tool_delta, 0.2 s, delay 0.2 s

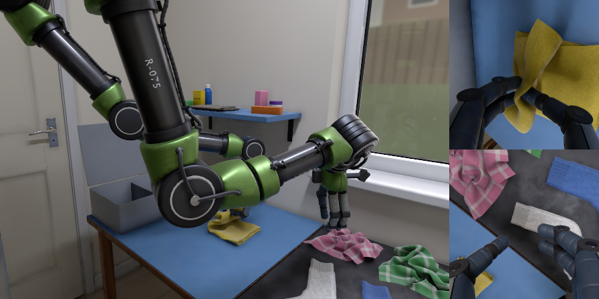R 262 316 636, 6 100 6, 8 6 -100, 36, tips 0 -27 145, 12 25 147, -12 26 147. L 24 403 859, -44 81 38, 62 58 -53, 0, tips 0 6 141, 12 -10 145, -12 -12 145. Base. Camera 467, 0 22 98, 100 -1 0

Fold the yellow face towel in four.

R500500500500500500501t500500500i500501500m500500500 L500524500509500500500t500481489i500520490m500520490 B500500500
